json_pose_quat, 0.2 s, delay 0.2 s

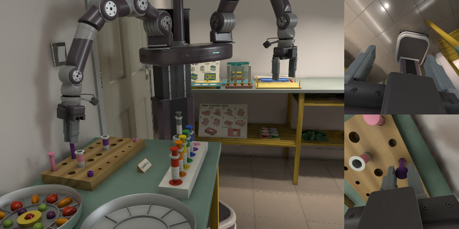R 234 -661 106, 4 -15 -99, -93 -37 1, 23. L 436 203 251, 0 0 -100, 0 -100 0, 94. Base. Camera 1252 -848 450, -83 49 -27, 52 85 -5
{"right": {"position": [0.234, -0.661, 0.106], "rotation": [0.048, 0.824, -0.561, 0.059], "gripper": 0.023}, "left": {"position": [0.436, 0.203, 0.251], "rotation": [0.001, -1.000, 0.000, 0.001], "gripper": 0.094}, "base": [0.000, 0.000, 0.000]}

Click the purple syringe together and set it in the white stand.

{"right": {"position": [0.234, -0.628, 0.161], "rotation": [0.044, 0.829, -0.554, 0.061], "gripper": 0.016}, "left": {"rotation": [0.000, -1.000, 0.000, 0.001]}}
